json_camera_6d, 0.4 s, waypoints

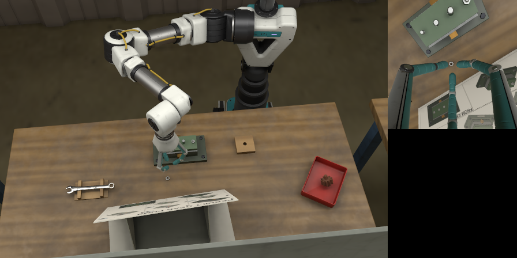R -85 119 1495, 2 52 85, 55 71 -45, 21, tips 0 -17 200, 15 9 199, -15 9 199. Base. Camera 1423, -2 -53 -85
{"arm": {"position": [-0.085, 0.119, 1.495], "rotation": [0.837, -0.476, 0.268, 0.546, 0.707, -0.449], "gripper": 0.021, "thumb": [0.000, -0.017, 0.200], "index": [0.015, 0.009, 0.199], "middle": [-0.015, 0.009, 0.199]}, "base": [0.000, 0.000, 0.000]}

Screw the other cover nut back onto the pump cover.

{"arm": {"position": [-0.097, 0.168, 1.541], "rotation": [0.591, -0.689, 0.419, 0.807, 0.496, -0.322], "gripper": 0.022, "thumb": [0.000, -0.017, 0.200], "index": [0.015, 0.009, 0.199], "middle": [-0.015, 0.009, 0.199]}, "base": [0.000, 0.000, 0.000]}
